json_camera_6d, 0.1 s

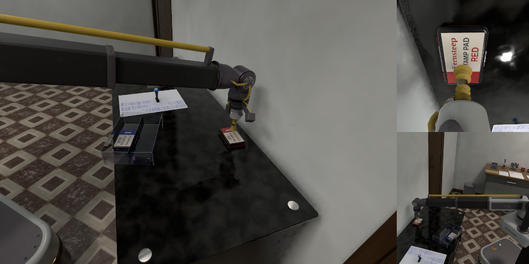R 127 -9 752, -4 81 58, -87 26 -42, 40. Camera 471, 3 -81 -58
{"arm": {"position": [0.127, -0.009, 0.752], "rotation": [0.492, 0.522, -0.697, -0.870, 0.261, -0.419], "gripper": 0.040}}

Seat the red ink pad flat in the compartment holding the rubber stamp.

{"arm": {"position": [0.127, -0.007, 0.755], "rotation": [0.492, 0.522, -0.697, -0.870, 0.261, -0.419], "gripper": 0.040}}
